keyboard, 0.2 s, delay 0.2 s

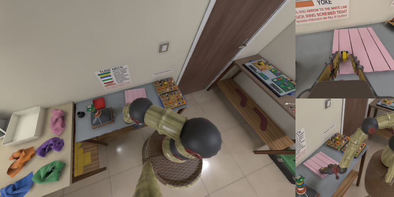R -181 959 450, -10 65 75, 99 0 14, 38. Camera 1003, 0 87 48, 100 0 0

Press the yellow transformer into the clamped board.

> x19
